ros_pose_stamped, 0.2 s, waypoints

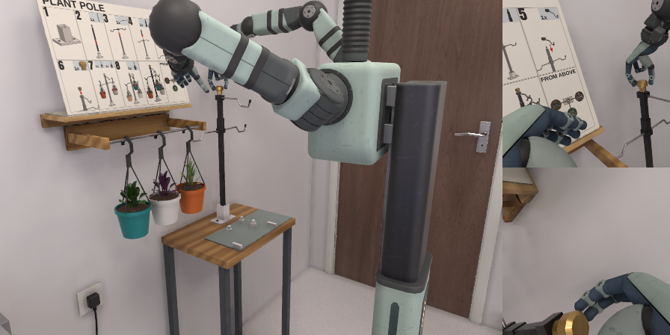R 636 -244 1268, -8 -10 -99, 99 9 -9, 36, tips 13 15 104, 20 63 106, 6 64 105, -8 34 55. L 493 64 1289, -3 -70 -72, -92 30 -24, 81, tips 13 10 103, 18 -89 104, 3 -89 105, -11 -90 102. Base. Camera -215 917 1333, 50 -82 -26, -85 -52 -1
right_pose: {position: {x: 0.6360, y: -0.2443, z: 1.2677}, orientation: {x: 0.670, y: 0.740, z: -0.065, w: 0.003}}
right_gripper: {position: 0.0360}
right_thumb: {thumb_x: 0.0126, thumb_y: 0.0150, thumb_z: 0.1041}
right_index: {index_x: 0.0203, index_y: 0.0633, index_z: 0.1056}
right_middle: {middle_x: 0.0056, middle_y: 0.0639, middle_z: 0.1049}
right_ring: {ring_x: -0.0081, ring_y: 0.0336, ring_z: 0.0553}
left_pose: {position: {x: 0.4932, y: 0.0637, z: 1.2885}, orientation: {x: 0.509, y: -0.774, z: 0.304, w: 0.223}}
left_gripper: {position: 0.0806}
left_thumb: {thumb_x: 0.0126, thumb_y: 0.0103, thumb_z: 0.1033}
left_index: {index_x: 0.0178, index_y: -0.0890, index_z: 0.1043}
left_middle: {middle_x: 0.0033, middle_y: -0.0895, middle_z: 0.1053}
left_ring: {ring_x: -0.0106, ring_y: -0.0901, ring_z: 0.1021}
base: {forward: 0.0000, left: 0.0000, turn_left: 0.000}

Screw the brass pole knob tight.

right_pose: {position: {x: 0.6376, y: -0.2448, z: 1.2660}, orientation: {x: 0.448, y: 0.892, z: -0.061, w: 0.016}}
right_gripper: {position: 0.0359}
right_thumb: {thumb_x: 0.0125, thumb_y: 0.0151, thumb_z: 0.1041}
right_index: {index_x: 0.0202, index_y: 0.0639, index_z: 0.1057}
right_middle: {middle_x: 0.0056, middle_y: 0.0640, middle_z: 0.1049}
right_ring: {ring_x: -0.0081, ring_y: 0.0337, ring_z: 0.0550}
left_pose: {position: {x: 0.4942, y: 0.0640, z: 1.2880}, orientation: {x: 0.510, y: -0.774, z: 0.304, w: 0.223}}
base: {forward: 0.0001, left: 0.0000, turn_left: 0.000}
